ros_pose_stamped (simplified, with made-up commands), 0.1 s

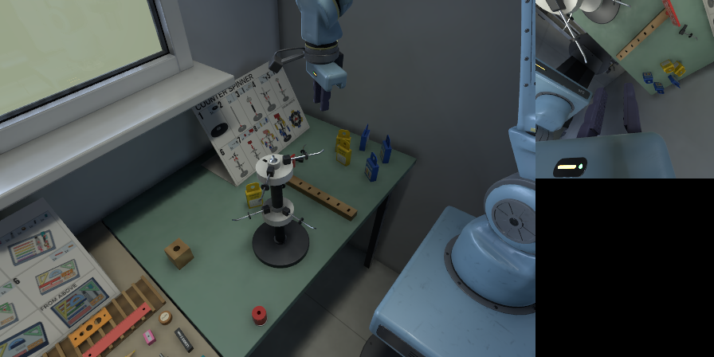R 488 -34 387, 0 2 -100, 86 -50 -1, 26. Base. Camera 126 474 738, 54 -49 -69, -73 -68 -8
pose: {position: {x: 0.4882, y: -0.0341, z: 0.3866}, orientation: {x: -0.867, y: -0.499, z: -0.006, w: 0.009}}
gripper: {position: 0.0257}
base: {forward: 0.0000, left: 0.0000, turn_left: 0.000}

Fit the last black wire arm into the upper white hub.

pose: {position: {x: 0.4914, y: -0.0372, z: 0.3826}, orientation: {x: -0.867, y: -0.498, z: -0.006, w: 0.009}}
base: {forward: 0.0000, left: -0.0002, turn_left: 0.000}
